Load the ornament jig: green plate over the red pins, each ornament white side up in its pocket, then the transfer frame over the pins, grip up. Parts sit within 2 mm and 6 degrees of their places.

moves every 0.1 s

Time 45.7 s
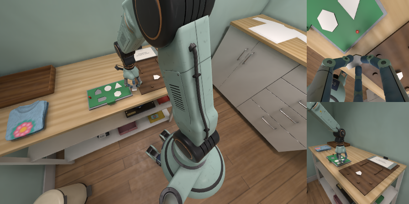C560 R470632359500600500577500563023t500479646i514508645m483512646e509516302

R459500485500531500500
R458500484500532501500
R458500484500532501500
R459500485500531501500
R458500484500531501500
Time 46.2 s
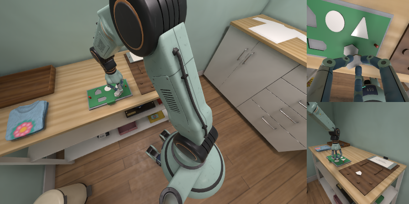C560 R445632350500600500600500503023t500479646i514508645m483512646e500520302

R458500484500531501500
R459500484500531500500
R462501486499530500500
R474500491499521501500
hold
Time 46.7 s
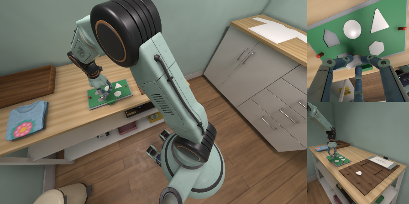C560 R427632343500600499590499456023t500479646i514508645m483512646e490526302

R499500500500502501500
hold
R500500500
hold
R501500500
R502500501 B501502500
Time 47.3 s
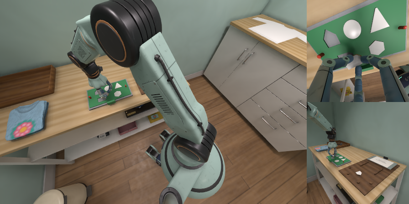C560 R427632343500600499590500456023t500479646i514508645m483512646e490526302

R503500502 B502504500
R504500502 B502505500
R506500502 B502506500
R508500503 B503507500
R509500504 B504508500
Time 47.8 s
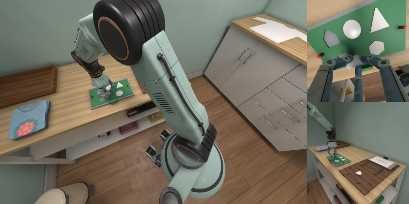C560 R429632344499600499590500456023t500479646i514508645m483512646e491525302

R509500504 B504509500
R510500504 B504510500
R511500505 B505511500
R512500506 B506512500
R513500506 B506513499
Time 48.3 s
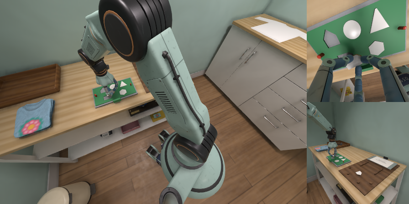C560 R435632347499600499590500456023t500479646i514508645m483512646e494524302

R514500505 B506513499
R515500506 B506514500
R515500507 B506514500
R514500506 B507515500
R515500506 B507515500
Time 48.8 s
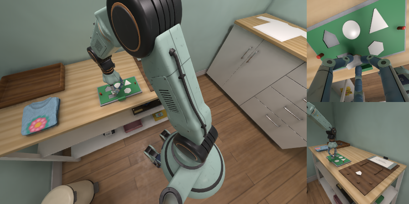C560 R443632350499600499590500456023t500479646i514508645m483512646e498522302

R515500506 B507515500
R516500507 B507515500
R516500507 B507515500
R515500507 B506515500
R514500506 B506515500
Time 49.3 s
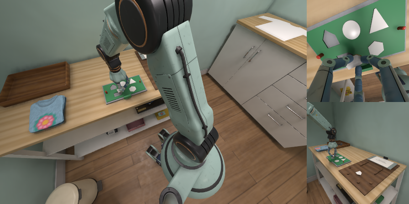C560 R453632354499600499590500456023t500479646i514508645m483512646e503520303

R514500506 B506514500
R513500506 B506513499
R513500506 B506512499
R513500505 B506512500
R511500504 B505512500
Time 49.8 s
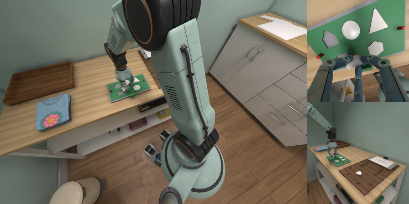C560 R460632357499600499590500456023t500479646i514508645m483512646e506519303

R510500505 B504511500
R509500504 B504509500
R509500504 B504508500
R508500504 B503507500
R506500502 B503506500
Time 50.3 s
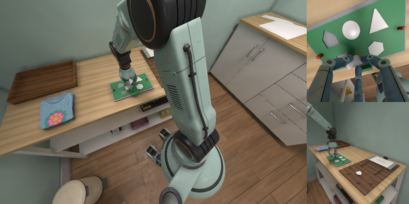C560 R465632359500600499590500456023t500479646i514508645m483512646e507518304

R505499501 B502504500
R503500502 B501503500
hold
R501500500
hold
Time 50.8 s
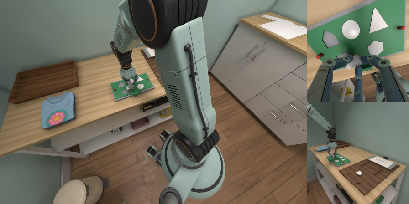C560 R466632359500600499590500456023t500479646i514508645m483512646e507518304

hold
hold
R498500499500501500500
R492501496500506500500
R484503493500511500500
R482506492500512500500
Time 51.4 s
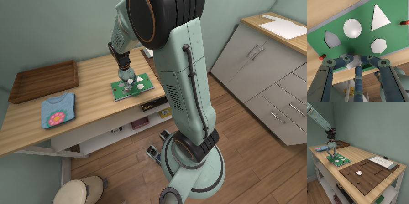C560 R462633358500600499586500448023t500479646i514508645m483512646e506518303

R485509493501511500500
R491512496
R496513499500502500500
R499508500
R500503500
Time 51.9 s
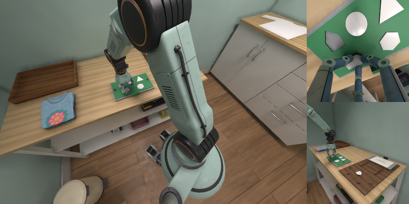C560 R458638356500600500580500440023t500479646i514508645m483512646e502521305

hold
hold
R500503500
R500506500
R500507499500499500500
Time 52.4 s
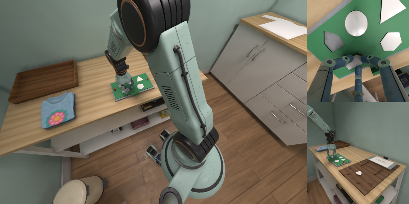C560 R458640356500600500580500440023t500479646i514508645m483512646e502521306

R500506499
R500503500t500506498i498499500m506493497
R501503500500500500500t500507497i499500500m507492496
hold
hold
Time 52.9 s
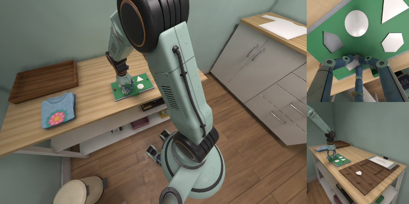C560 R458641356499600500580501440018t500480646i509505643m485513646e502522306

R500500499500503500500
R500499498500505500500
R500499499500504500500
R500501499
Rt500506498i501500500m505492497
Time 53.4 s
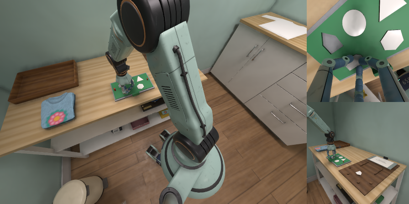C560 R458641356499600501577501436018t500479646i509505642m486513645e502521306

Rt500505498i502501501m504493497
R500501499t500506498m505493497
Rt500507497i500500499m506492496
R500501500i498499499m507492496
R500501501
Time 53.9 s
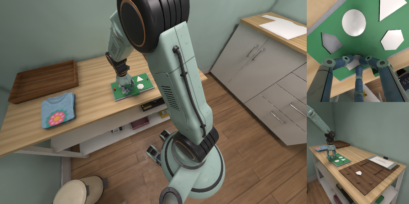C560 R458641356499600501577501436018t500479646i510506642m486513645e502521306

R500502500
Rt500506498i501501501m505493497
Rt500505498i503501501m503493497
R500502500t500506498i502501501m505492497
Rt500507497i500500499m506492496
Ri498499499
